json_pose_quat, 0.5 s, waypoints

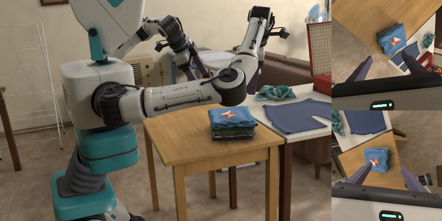R 578 -126 283, 17 42 -89, -52 -73 -44, 100. L 441 -1 286, 52 13 -84, 53 73 44, 100. Base. Camera -123 -1104 582, 33 89 -31, 92 -37 -9
{"right": {"position": [0.578, -0.126, 0.283], "rotation": [0.230, -0.930, 0.286, -0.021], "gripper": 0.100}, "left": {"position": [0.441, -0.001, 0.286], "rotation": [0.229, 0.333, 0.901, 0.159], "gripper": 0.100}, "base": [0.000, 0.000, 0.000]}

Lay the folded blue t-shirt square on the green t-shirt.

{"done": true}
